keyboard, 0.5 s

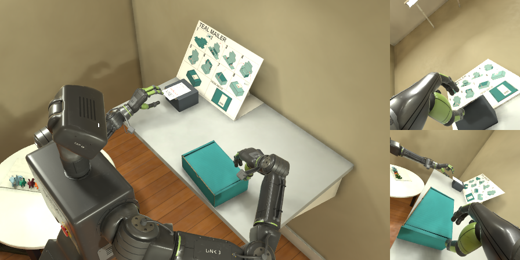R 153 1107 919, -14 97 18, -36 -22 91, 42, tips 15 19 124, 23 75 125, 6 75 125, -10 40 66, -21 39 59. L -173 1152 1376, 78 32 54, -27 95 -18, 38, tips 15 -20 124, 24 -73 125, 6 -73 125, -10 -41 66, -21 -39 60. Base. Camera 2047, -1 70 71, 100 1 0

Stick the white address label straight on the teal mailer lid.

R> a3 r1 w2 i1 q3 l3 x1 L> d6 f14 w13 x1
